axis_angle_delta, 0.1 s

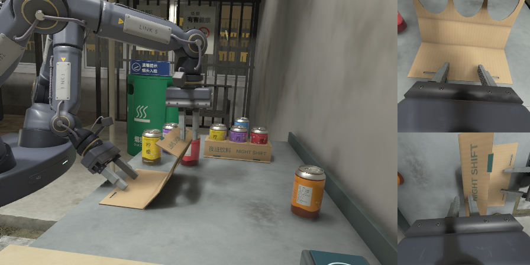R 590 -86 977, 4 0 -100, -100 8 -4, 20. L 429 -75 838, 79 -6 -61, -8 -100 0, 69. Base. Camera 654 -803 1142, -5 98 -21, 100 7 6

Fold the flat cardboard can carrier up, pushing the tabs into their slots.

right position: -4.4 0.3 0.8; rotation: 0.08 0.99 0.08 0.6; gripper: 2.0
left position: -0.1 0.2 -1.3; rotation: 0.10 0.99 0.03 2.2
base: 0.0 0.0 0.0
